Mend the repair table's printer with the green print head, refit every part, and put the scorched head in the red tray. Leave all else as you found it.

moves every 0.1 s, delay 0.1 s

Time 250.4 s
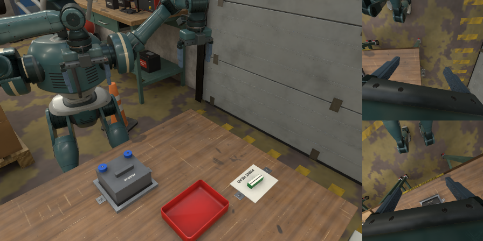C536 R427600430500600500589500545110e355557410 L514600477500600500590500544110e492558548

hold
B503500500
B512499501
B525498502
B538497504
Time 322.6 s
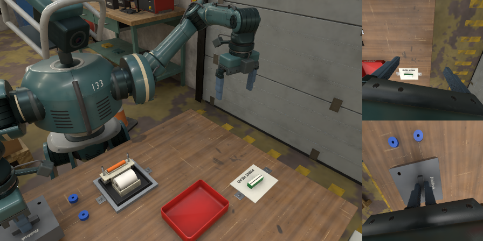C536 R415635327500600501568501427011e339589329 L542600418500600500587500548110e517558489

R501510500
hold
R500502500
hold
R500500500
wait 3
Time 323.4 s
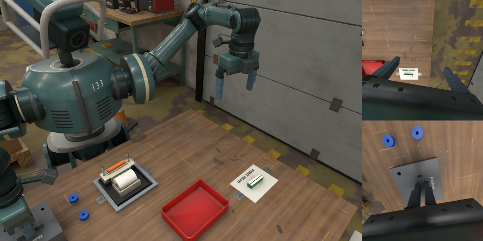C536 R415637327500600500568500427011e339590329 L542600419500600500588500548110e517558489

R500500500500500500523
hold
hold
hold
hold
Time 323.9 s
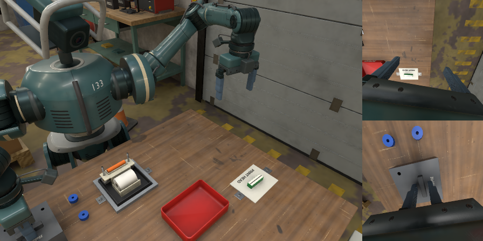C536 R415637327500600500568500427034e339590329 L542600419500600500587500548110e517558489

hold
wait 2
R502480503500500500510
R506462508500498500523
R516464520500484500500
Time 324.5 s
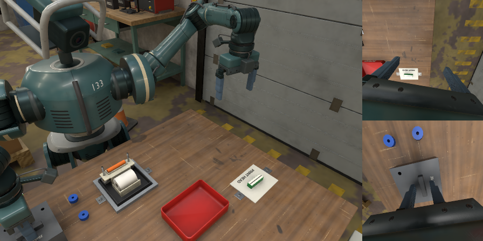C536 R415632328500600500568500427043e341587329 L542600418500600500588500548110e517558489

R525480531500469500521
R530492538500462500500
R532498542500461500515e538491496
R533500543500461500500
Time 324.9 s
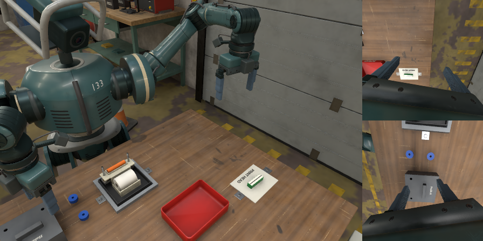C536 R426624341500600500593500462072e355583327 L542600419500600500587500548110e517558489

R533499543500462500515
R533500543501462499500
R533500542501462499515
R533499542500462499500
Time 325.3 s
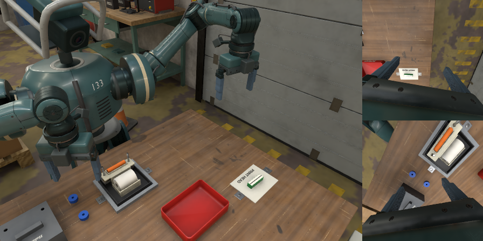C536 R439624360500600500598500518096e375581328 L542600419500600500587500548110e517558489

R532500542500463500509e548496513
R527505535500469500500
R520508526501477499500
R510506513501488499500
